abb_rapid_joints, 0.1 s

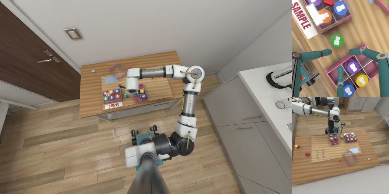R joints 120 26 -101 108 -83 72 -41, 504 50 94, 24 15 -96, 52 -85 0, 50, tips 0 -31 199, 27 16 199, -27 16 199. Torso joints 249. Base. Camera 147 -17 896, 35 -7 -93, -21 -98 0
MoveAbsJ [120.4,26.0,-101.3,107.5,-83.1,72.4,-40.6], vmax, fine, tool0;
g_MoveTo 49.8;
Set_thumb [0.0,-31.0,199.4];
Set_index [27.3,15.7,199.3];
Set_middle [-27.1,16.0,199.5];
Set_torso [249.1];
Set_base [0.0,0.0,0.0];

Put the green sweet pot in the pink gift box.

MoveAbsJ [120.5,25.9,-100.6,110.2,-86.3,70.5,-45.5], vmax, fine, tool0;
g_MoveTo 49.7;
Set_thumb [0.0,-31.1,199.4];
Set_index [27.8,15.7,199.4];
Set_middle [-27.3,16.0,199.5];
Set_base [0.1,0.0,0.0];
